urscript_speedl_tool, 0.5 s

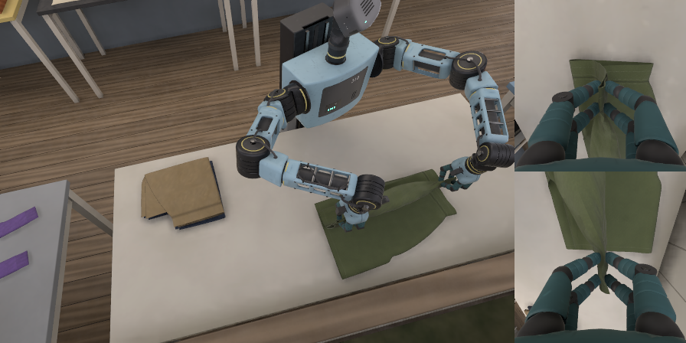R 223 864 361, -3 99 12, 22 13 -97, 2, tips 18 -5 131, 19 13 131, -19 12 131, -19 -5 131. L 607 928 521, -5 98 21, 22 22 -95, 1, tips 19 12 130, 19 -5 132, -19 -6 132, -19 11 131. Base. Camera 1041, -5 85 53, 100 6 0

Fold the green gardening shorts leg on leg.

speedl(in_tool([-0.001, 0.096, 0.086, 0.02, -0.01, 0.00]), a=5) # right
rq_move(255) # right
set_thumb([0.000, 0.000, 0.000]) # right
set_index([0.000, 0.000, 0.000]) # right
set_middle([0.000, 0.000, 0.000]) # right
set_ring([0.000, 0.000, 0.000]) # right
speedl(in_tool([-0.001, 0.062, 0.041, 0.06, 0.00, 0.01]), a=5) # left
rq_move(255) # left
set_thumb([0.000, 0.000, 0.000]) # left
set_index([0.000, 0.000, 0.000]) # left
set_middle([0.000, 0.000, 0.000]) # left
set_ring([0.000, 0.000, 0.000]) # left
set_base([0.000, 0.000, 0.000])
